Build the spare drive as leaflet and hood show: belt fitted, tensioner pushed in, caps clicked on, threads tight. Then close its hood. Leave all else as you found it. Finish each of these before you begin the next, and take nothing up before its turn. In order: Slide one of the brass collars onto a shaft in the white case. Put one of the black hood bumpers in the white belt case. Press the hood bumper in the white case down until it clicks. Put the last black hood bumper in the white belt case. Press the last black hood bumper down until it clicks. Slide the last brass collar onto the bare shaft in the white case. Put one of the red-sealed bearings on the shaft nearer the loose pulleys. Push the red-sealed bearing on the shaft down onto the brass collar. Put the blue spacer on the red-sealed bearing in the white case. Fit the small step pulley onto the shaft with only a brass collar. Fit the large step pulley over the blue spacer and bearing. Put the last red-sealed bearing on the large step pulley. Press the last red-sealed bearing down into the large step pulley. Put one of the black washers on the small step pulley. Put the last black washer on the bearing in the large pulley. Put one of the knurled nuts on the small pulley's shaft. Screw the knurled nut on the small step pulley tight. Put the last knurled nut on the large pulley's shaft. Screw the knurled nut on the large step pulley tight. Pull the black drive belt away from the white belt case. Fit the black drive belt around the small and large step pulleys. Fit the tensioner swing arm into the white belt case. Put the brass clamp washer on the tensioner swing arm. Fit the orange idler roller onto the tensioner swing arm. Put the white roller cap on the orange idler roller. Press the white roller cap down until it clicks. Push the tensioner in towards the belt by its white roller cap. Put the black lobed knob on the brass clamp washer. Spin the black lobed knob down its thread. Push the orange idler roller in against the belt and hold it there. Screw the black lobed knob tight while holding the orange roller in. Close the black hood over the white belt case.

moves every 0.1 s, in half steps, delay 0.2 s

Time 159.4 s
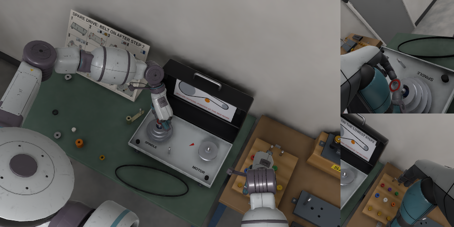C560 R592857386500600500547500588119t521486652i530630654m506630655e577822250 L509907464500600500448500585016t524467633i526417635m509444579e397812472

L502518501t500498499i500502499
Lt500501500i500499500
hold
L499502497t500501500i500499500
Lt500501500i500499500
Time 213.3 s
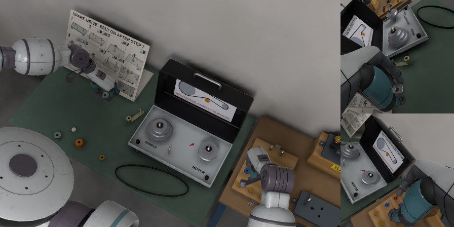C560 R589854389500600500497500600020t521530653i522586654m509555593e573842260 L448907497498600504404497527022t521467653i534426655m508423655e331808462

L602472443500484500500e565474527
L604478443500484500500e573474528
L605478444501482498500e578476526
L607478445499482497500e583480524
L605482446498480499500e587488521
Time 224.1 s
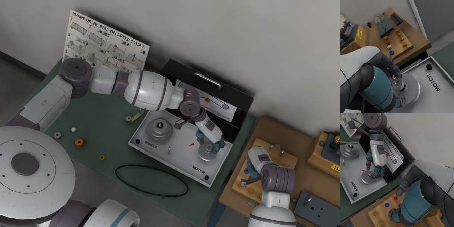C560 R589854389500600500497500600020t521530653i522586654m509555593e574843260 L558904436501600500412501547038t521469654i534412655m508410655e428821461

L558502585e543522475
L526504593t499499499e519518486
L480500544t496492498
L442498472t499498499
L442498415e454478527
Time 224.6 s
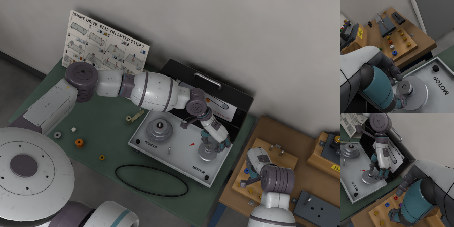C560 R589854388500600500497500600020t521530653i522586654m509555593e574842260 L564904439500600500412500548038t523473654i534415655m509415654e434823458

L469500403e486478512
L517502455i499505499m501505499e525494491
L556502527i500501500e547514474
L558502585e541522474
L527504591
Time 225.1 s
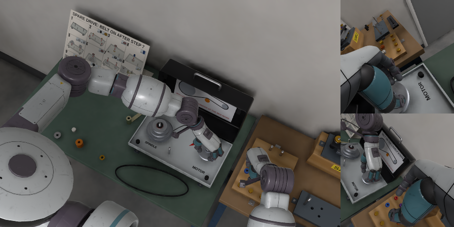C560 R588854388500600500497500600020t521530653i522586654m509555593e573843260 L557904429500600501412500548034t521469653i534415655m509414654e429819461

L481500542t496493499
L441498469t500498500
L441496417e454474527
L468500405e486476512
L517502455i499504499e526494489
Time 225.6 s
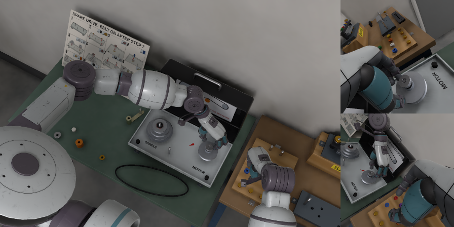C560 R589855389500600500497500600020t521530653i522586654m509555593e574843260 L560904440500600500412500548037t521469653i534409656m509415654e429822460

L557504526e547516474
L558500585e543522475
L526504593i500499500e519520486
L480500544t495492499e476504510
L442500472t499498500e447486528
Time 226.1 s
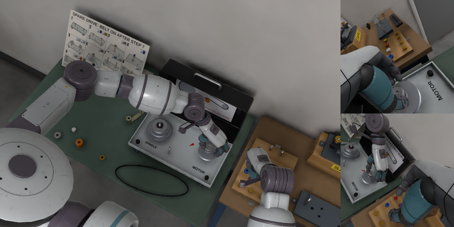C560 R589854388500600500497500600020t521530653i522586654m509555593e573842260 L562904433500600500412500548039t526475654i533416655m509415654e434822458

L442498415e454478527
L468500405i500506499e486482512
L517502455i500505499e524498490
L556502527e547514474
L559502583e543522475
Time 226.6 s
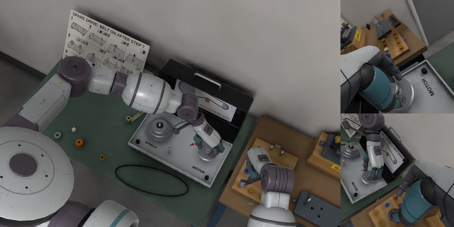C560 R589854389500600500497500600020t521530653i522586654m509555593e573842260 L557904433501600500412501547037t521469653i533413655m509410656e427820462

L527504591i500499500e519520486
L480502544t496493498e476504510
L442498472t499498499e445486527
L442498415e454478527
L464500399i500506499e482480512
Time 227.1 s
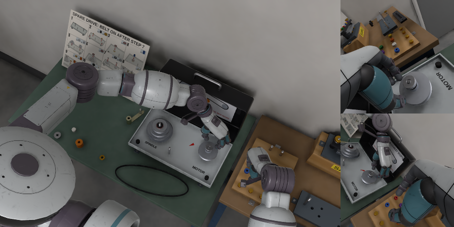C560 R589855389500600500497500600020t521530653i522586654m509555593e574842260 L563905443500600499412500548035t521469653i534415654m509415654e433823458

L483502426i500506500
L495500470i500502500
hold
Li500499500
hold
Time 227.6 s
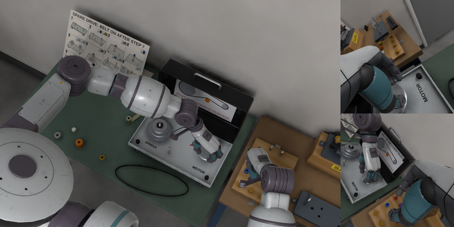C560 R589854388500600500497500600020t521530653i522586654m509554593e573842260 L555904426500600501412500548034t521469653i534416655m509415654e427818462

hold
hold
L501498498
hold
hold
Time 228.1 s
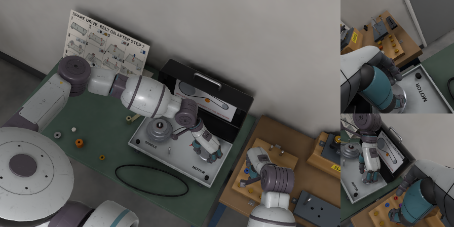C560 R589854388500600500497500600020t521530653i522586654m509555593e573842260 L555904426500600500412500548034t521469653i534415655m509415654e427819462

hold
hold
L534500527
L562502558
L559502587e546522473
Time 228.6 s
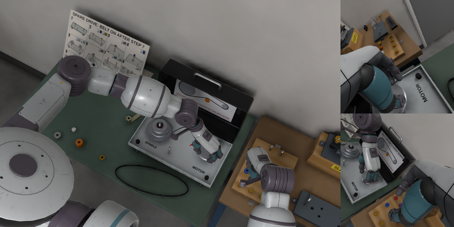C560 R589854389500600500497500600020t521530653i522586654m509555593e573842260 L555904427500600500412500548034t521469653i534415655m509415654e427819462

L527502591t499499500e518512488
L483498547t494493499e478498512
L442502472e447488528
L443500418t500499500e454478528
L469496407i500506499e486478512
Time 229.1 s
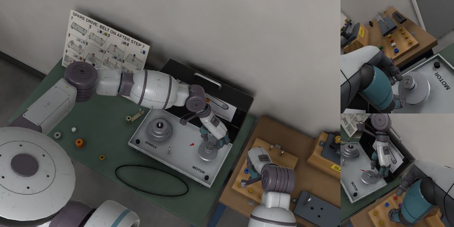C560 R590855389500600500497500600020t521530653i522586654m509555593e573842260 L562905441500600499412500548035t521469653i534414655m509415654e433823458

L517502455e524498490
L557500526e547514474
L559500583e541522474
L526506593e517520485
L480500548t492492499e476502510
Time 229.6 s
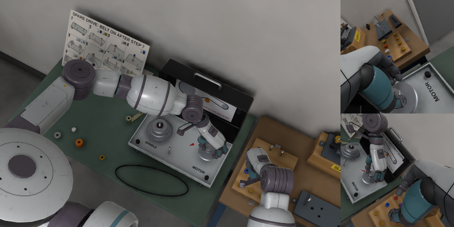C560 R589854388500600500497500600020t521530653i522586654m509555593e573842260 L562904433500600500412500548039t528474654i534415655m509415654e432820459

L442500472t498497500e447486528
L442498415t500499500e454478527
L469500403t501500500e486482512
L517500455e524498490
L556500527e547514474
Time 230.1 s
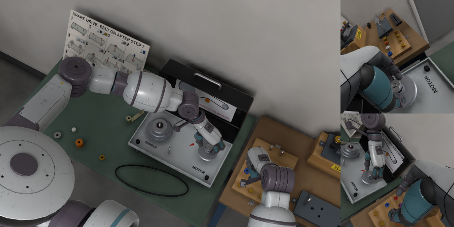C560 R589854389500600500497500600020t521530653i522586654m509555593e574842260 L557904433501600500412500547037t521469653i534414655m509410656e428820461

L558502585e541522474
L527506591e519520486
L481500546t493492499
L442498472
L441498417t500499500e454476527
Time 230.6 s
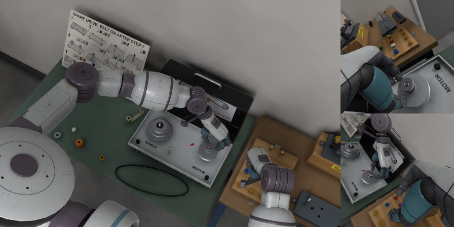C560 R589854389500600500497500600020t521530653i522586654m509555593e574842260 L565905443500600499412500548035t522470653i534415655m509415654e434823458

L468498405
L517502455
L557502526t500501500
L559502583e543520475
L526504593e519514486
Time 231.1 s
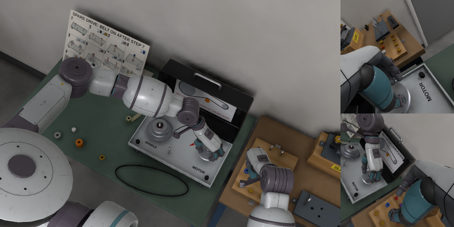C560 R588854388500600500497500600020t521530653i522586654m509555593e573842260 L557904429501600501412500548034t521469653i534415655m509414654e429820461

R501500503 L481498546t493492499e476498510
L443500470t499497499e447488528
L442498415t500499500e454478527
L468500405e486480512
L517500455e524496490
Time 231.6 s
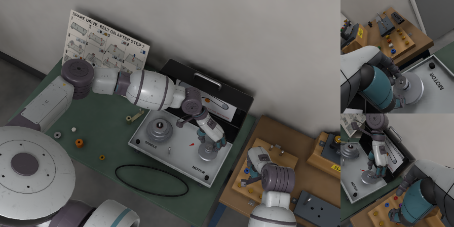C560 R589855389500600500497500600020t521530653i522586654m509555593e574842260 L559905438500600500412500548037t521469653i534409655m509414655e430822460

L555502525e547516474
L552502573e537522479
L521502576e510514491
L493500534t493492498
L475498477t498497499
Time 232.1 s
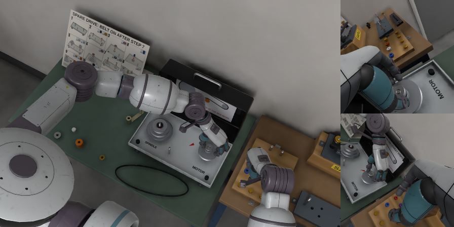C560 R589854388500600500497500600020t521530653i522586654m509555593e573842260 L563905437500600500412500548039t524474654i534415655m509415654e434822458

L477498460t500499500
hold
hold
Lt501499500i500502500m500502500
Lt500495500i500505500m500505500
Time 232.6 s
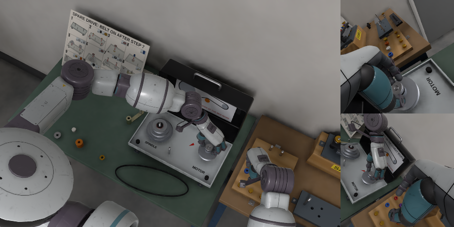C560 R589854388500600500497500600020t521530653i522586654m509555593e574842260 L560904435500600500412500548034t521469653i534415655m509415654e430821460

Lt500492500i500508500m500508500
Li500505500m500505500
Lt500499500i500501500m500501500
Lt502482494i499508497m499508496
Lt504465487i497517494m499516493
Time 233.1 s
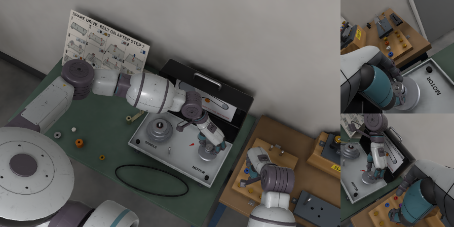C560 R589854389500600500497500600020t521530653i522586654m509555593e574842260 L560905436500600500412500548026t521466654i534420655m509420655e431822460

Lt507453478i497523491m498522489
Lm499521490
Lt507454479i496523491m499522490
Li495524491
hold
hold
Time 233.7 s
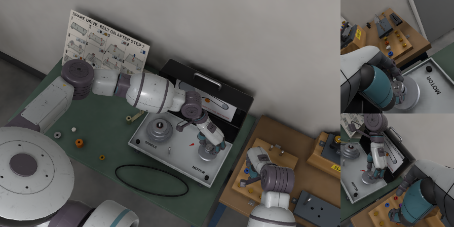C560 R589854389500600500497500600020t521530653i522586654m509555593e574842260 L560905436500600500412500548021t521463653i534421654m508422654e430822460

L503498499500528500500e510540482
L503498499500556500500e528566464
L501500498500574500500
L502500496500584500500t503455479m500519491
L500498496500576500500
L498498495499546502500
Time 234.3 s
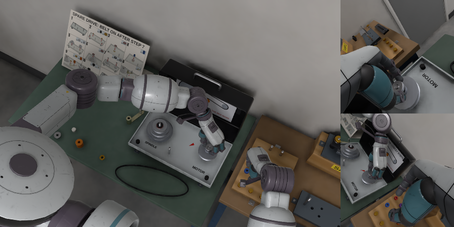C560 R589854389500600500497500600020t521530653i522586654m509555593e574842260 L560905436500600500431500572020t525463653i534420655m507424653e435831454

L498498495t497455479i496526490m501517492
hold
hold
L497500497500536500500t495455479
L497500497500566500500e581480447
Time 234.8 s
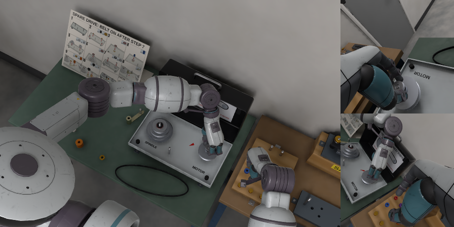C560 R589854389500600500497500600020t521530653i522586654m509555593e574842260 L561905436500600500459500591019t529462653i534420655m508425653e446831447

L498500495500556500500t493456479
L495498496501526503500
Lt489456479i497525490m499515492
L496498498
Lt488456479m500516492
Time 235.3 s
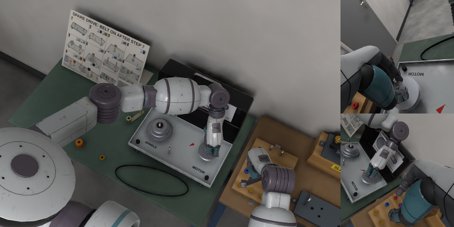C560 R590854388500600500497500600020t521530653i522586654m509555593e574842260 L561905436501600499488501599020t532463653i533421655m509425653e456829440

hold
L499500497502482501500t495477492i499512496m501509496
L498500499502446501500t501500500i499500500m499501500
L498498499500436500500i499499500m499500500e418514557
L497498501497460497500t501499500i499498500m499500500
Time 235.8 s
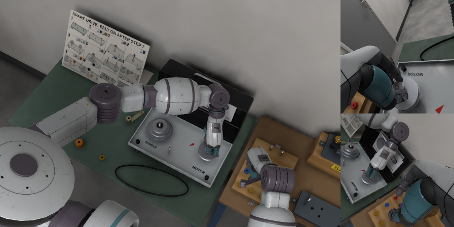C560 R589854389500600500497500600020t521530653i522586654m509555593e574842260 L561905436500600500485500599020t530463653i533422654m508424653e455829441

Lt501499499m500501499
Li500498500m500501499
Lt500504499i500495500m500497499
Lt495505500m501494500
Lt491504500i501497500
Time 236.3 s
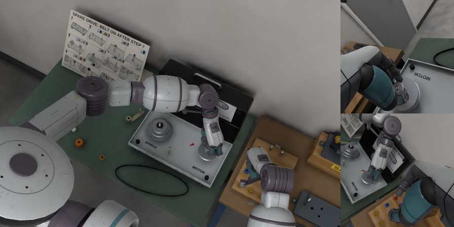C560 R589854389500600500497500600020t521530653i522586654m509555593e574843260 L560904435500600500457501590025t530465653i533419654m507421654e444831449

Lt492501500i501500500
L498502504t496499500
hold
Lt499499500m501500500
hold
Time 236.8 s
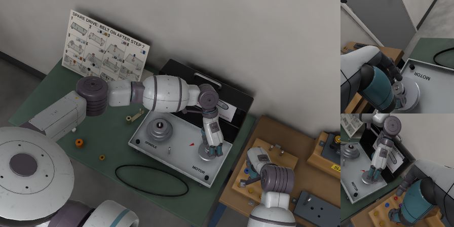C560 R589854389500600500497500600020t521530653i522586654m509555593e574843260 L560904436501600500457501590034t523469653i534415654m508416654e444831449

L500500500502500501500
L500500500502498501500t500501500
L500500500500470500500t500499500
L500500500500436500500t500501500m500499500e436488540
L498500499498438499500t500500501e439478542
L498494499499468497500t501485497i499507498m500506498
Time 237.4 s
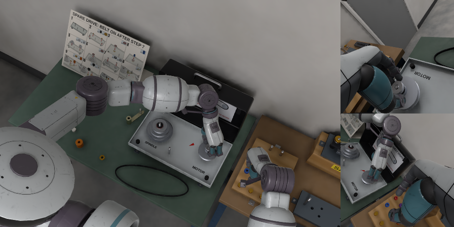C560 R589854388500600500497500600020t521530653i522586654m509555593e574842260 L561905436500600500451500587033t522469653i534416654m509416654e442831450

L499502497498492499500t503470491i498514496m499514495
Lt504465487i498518495m499517494
Lt505462484i498520494m499518493
Lt505460482i497520493m499518493
Lt505458481i497521493m499519493
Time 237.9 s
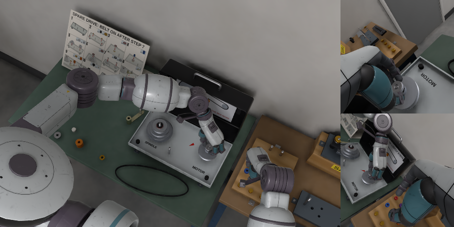C560 R589854389500600500497500600020t521530653i522586654m509555593e574842260 L560905436500600500429500570022t522462652i533419653m509419652e435828455

hold
Lm499520492
hold
hold
L502502501500532500500
L502502501500566500500
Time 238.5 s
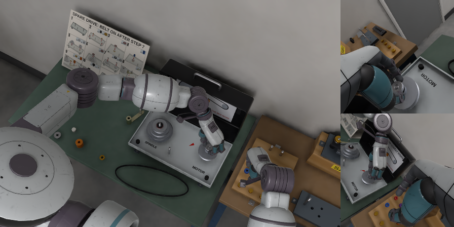C560 R589854389500600500497500600020t521530653i522586654m509555593e574842260 L560905436500600500429500570021t522462652i534421654m508421653e435829456

L503502499500584500500
L502502496502580501500t500460482i496522492e597486438
L500500496501554503500
L497500497501524503500t494460482i496523492m501515493
hold
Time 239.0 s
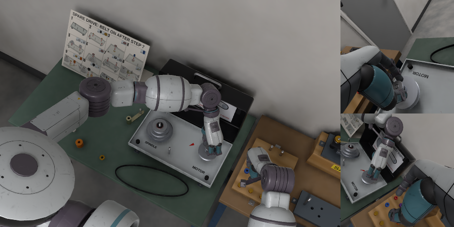C560 R589854389500600500497500600020t521530653i522586654m509555593e574842260 L560905436501600499464501593019t529460652i535420654m507423653e449830446

Lt491460481
hold
L497500497500482500500t495479493i498512496m501507497
L496502498502446501500t501500500i500501500m500501500
L494500498500436500500t500501500i500499500m500499500e421508554
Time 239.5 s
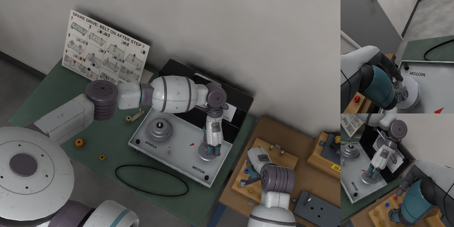C560 R589854389500600500497500600020t521530653i522586654m509555593e573842260 L561905436500600500479500598018t532460652i534419654m506424652e453828443

L496500498499460497500
Lt501499499i500498500m500501499
Lt501500500m500501499
Lt500502500i500497500m500499499
Lt500502500
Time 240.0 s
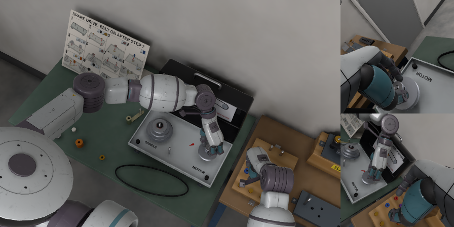C560 R589854389500600500497500600020t521530653i522586654m509555593e573843260 L560905436500600500447500585023t532463652i534418654m506421653e441830451

Li500499500
Lt497506500i500498500m500496501
Lt493509501i500494500m501490502
Lt492508501i500495500m502490502
Lt493505501m502494501
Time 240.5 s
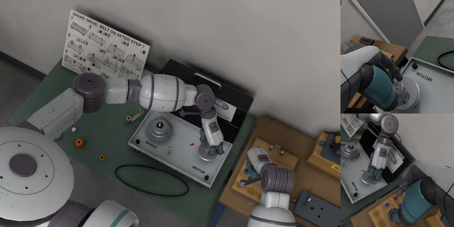C560 R589854389500600500497500600020t521530653i522586654m509555593e573842260 L560905436501600500447500585027t532465652i534415654m506419652e441830451

hold
Lt497501500m501500500
hold
hold
hold
hold
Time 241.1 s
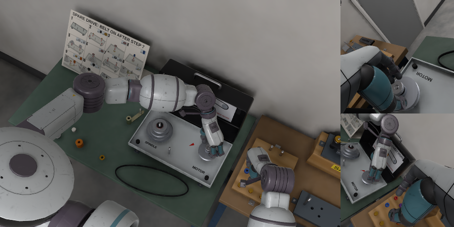C560 R589854389500600500497500600020t521530653i522586654m509555593e574842260 L560905436501600500447500585044t522474653i534410654m509410654e441830451

hold
hold
L501502498
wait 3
L479476504499502502500
L453456509497506501500t500501500i499499500m500499500
L421456517496508498500e424480548
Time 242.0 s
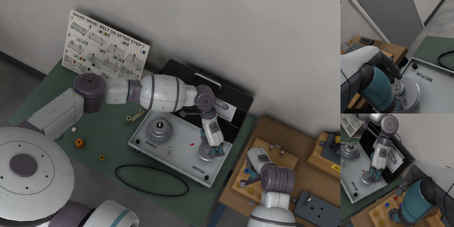C560 R589854389500600500497500600020t521530653i522586654m509555593e574842260 L560905436501600500447500585044t522474653i534410654m509410654e441830451

L397476518496508500500e407490548
L385490522496508500500e397498546
L385494522496510500500e396502537
L385502522495510502500e398506531
L386504520495510502500e399504525
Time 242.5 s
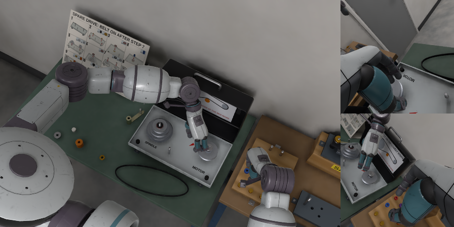C560 R589854389500600500497500600020t521530653i522586654m509555593e573843260 L541897439501600498453502588045t522475653i533409654m509409654e422826462

L386506520495508502500e399502519
L385506522496508500500e401500515
L385508522497508501500
L385512522497508503500
L388512521497508503500e403498503
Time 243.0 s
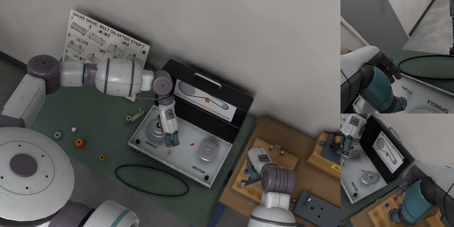C560 R589854389500600501497499600020t521530653i522586654m509554593e573842260 L512898445501600495460505591045t522475653i533409654m509409654e396827468

L388514521497506501500e403494499
L386516520499506502500e403494494
L386516520499506502500e404496491
L387518518499506502500e405494489
L387518518499504502500e407492485
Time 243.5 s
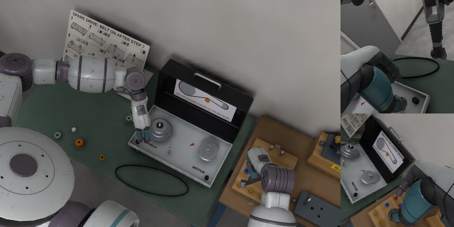C560 R589854389500600500497500600020t521530653i522586654m509555593e573843260 L486901449500600494465506593046t522475653i533409654m509409654e371827469

L387514518499504502500e406488481
L387514516502504501500e408486477
L386514513e409486473
L386514513502502501500e410484471
L386510513502502501500e412480468
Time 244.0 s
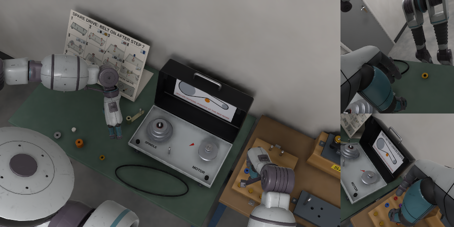C560 R589854389500600500497500600020t521530653i522586654m509554593e573843260 L458905454500600494469505595046t522475653i533409654m509409654e346824465

L386514513502502501500e415480465
L388512514504502502500e417478459
L386512513e420476458
L387512512504502502500e423474455
L387516512e428476455
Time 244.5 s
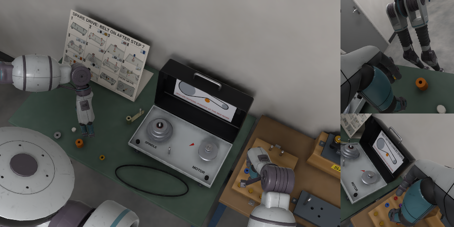C560 R589854389500600500497500600020t521530653i522586654m509555593e573843260 L426909458500600497470503595046t522475653i533409654m509409654e323819456

L403516510504502502500e439478460
L423518507502500501500
L457512504
hold
hold
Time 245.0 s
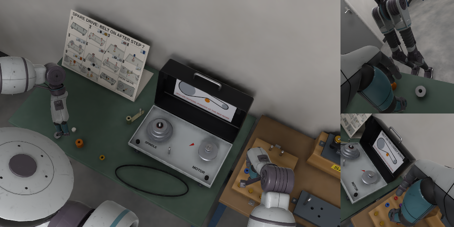C560 R589854388500600500497500600020t521530653i522586654m509555593e573843260 L400913461500600500471500596046t522475653i533409654m509409654e306814446

hold
hold
L490520494
L479540489
L472558484
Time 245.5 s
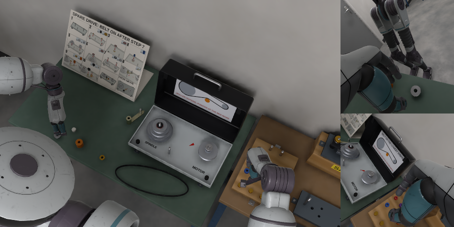C560 R589854389500600500497500600020t521530653i522586654m509555593e574842260 L398913462500600500471500596046t522475653i533409654m509409654e305814445

L473560487
L480554490
L490540494
L499530497
L500526500
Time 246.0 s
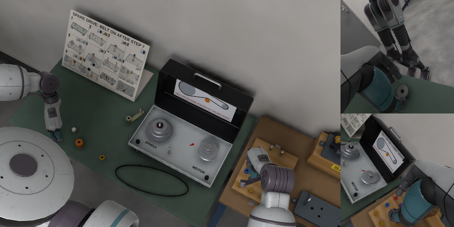C560 R589854389500600500497500600020t521530653i522586654m509555593e574842260 L393926459500600500471500596046t522475653i533409654m509409654e304817443

L500518500
hold
Lt499501500
Lt499497500i500503500m500503500
Lt500495500i500504500m500505500
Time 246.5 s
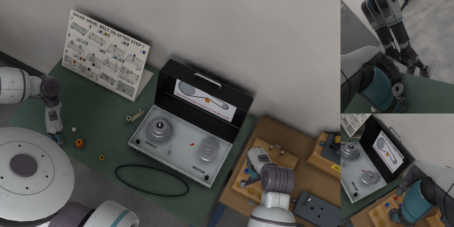C560 R589854388500600500497500600020t521530653i522586654m509555593e574842260 L393930458500600500471500596045t522475653i533409654m509409654e305819443

hold
Lt500495500i500504500m500505500
Lt500495500i500504500m500505500
Lt500495500i500504500m500505500
Lt500494500i500504500m500505500
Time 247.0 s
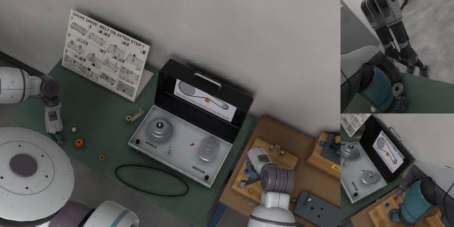C560 R589854388500600500497500600020t521530653i522586654m509555593e573842260 L392930458500600500471499596040t522474653i533413654m509414654e305819443

Lt500493499i500504500m500505500
Lt500492499i500504500m500505500
Li500505500m500505500
Lt500497500m500505500
Lt500499500i500505500m500500499
